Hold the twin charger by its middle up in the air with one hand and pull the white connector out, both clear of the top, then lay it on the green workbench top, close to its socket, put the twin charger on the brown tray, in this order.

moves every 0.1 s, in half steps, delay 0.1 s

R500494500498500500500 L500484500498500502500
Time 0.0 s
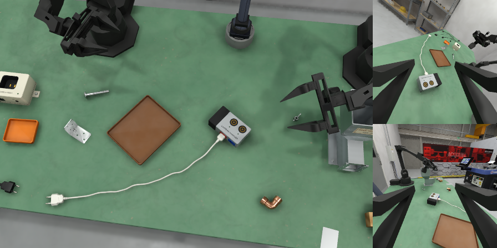C568 R453697388593508465465496406066 L559705337407532483470458585066

L480484503484514502500
L453486507465534499495
L429494509447554496500
L421506510439566495496
L425520509434570494500
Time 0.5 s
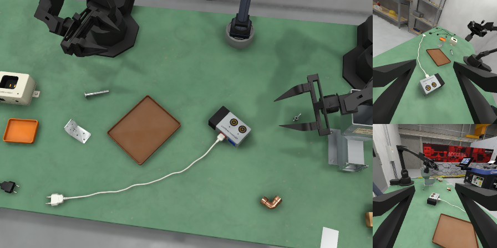C568 R453697388593508465465496406066 L553705337405532494485474596059

L432530508432570494500
L441540509432570494500
L449546508432570494496
L453550507434572492500
L452552505434570492500
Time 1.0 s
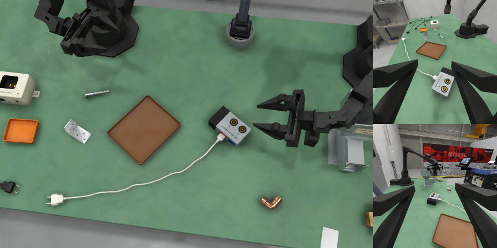C568 R453697388593508465465496406066 L542713339411541522531518593055

L454552503432570492500
L456552503432570494495
L460552502432572494500
L462552504432572492500
L464550503432570492500
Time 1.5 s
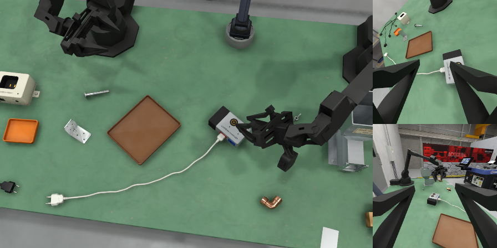C568 R453697388593508465465496406066 L534725339429559538569549553050

L464546505430570492496
L464540503430570494500
L466532501430570494497
L466526501432570494500
L467520499432570492500
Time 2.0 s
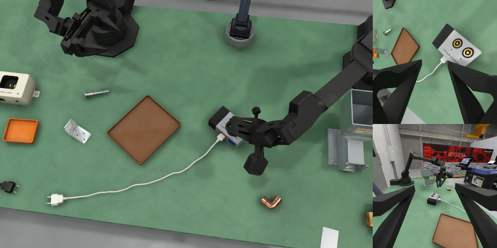C568 R453697388593508465465496406066 L528736340451580534583555492043

L465522497430570492500
L463528496430568494496
L465544497443556497500
L472560502461538498500
L480556503480520499500
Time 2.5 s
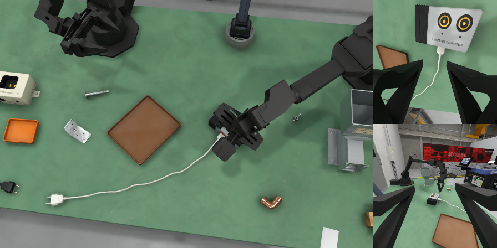C568 R453697388593508465465496406066 L523745340467593515570535437039

L488540504
hold
L496504501496502501497
hold
hold
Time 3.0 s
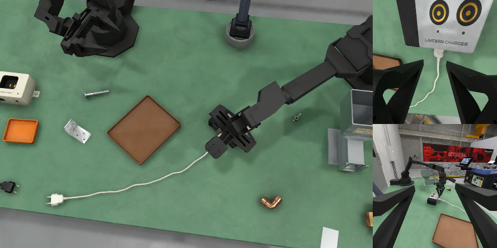C568 R453697388593508465465496406066 L521752340469594512566530432036

hold
L496492501
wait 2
L492504499502500498500
L488516498505500495497
L488530500509500491500
L488536504508500489500
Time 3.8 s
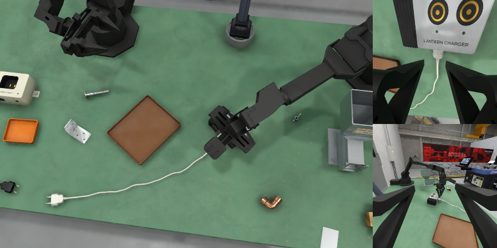C568 R453697388593508465465496406066 L521754340471595512567529432033

L491536507506500489500
L491530509504500489500
L493518509
L493508505501502496467
L494498503
